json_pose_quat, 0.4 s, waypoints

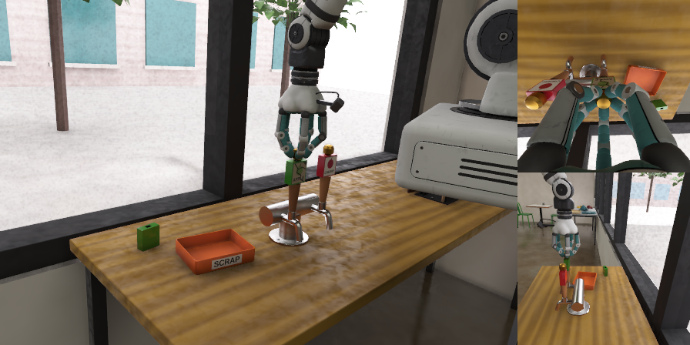R 439 -143 252, 0 0 -100, 97 26 0, 20, tips 0 -17 146, 16 -5 146, 10 14 147, -11 15 145, -17 -6 147. Base. Camera 86 707 464, 45 -85 -28, -87 -48 7
{"arm": {"position": [0.439, -0.143, 0.252], "rotation": [0.001, -0.608, -0.794, 0.003], "gripper": 0.020, "thumb": [0.000, -0.017, 0.146], "index": [0.016, -0.005, 0.146], "middle": [0.010, 0.014, 0.147], "ring": [-0.011, 0.015, 0.145], "little": [-0.017, -0.006, 0.147]}, "base": [0.000, 0.000, 0.000]}

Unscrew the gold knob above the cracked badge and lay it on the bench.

{"arm": {"position": [0.440, -0.143, 0.255], "rotation": [0.002, -0.228, -0.974, -0.001], "gripper": 0.005, "thumb": [0.000, 0.004, 0.133], "index": [-0.010, 0.004, 0.127], "middle": [-0.006, -0.011, 0.126], "ring": [0.003, -0.008, 0.128], "little": [0.012, 0.003, 0.127]}, "base": [0.000, -0.001, 0.000]}
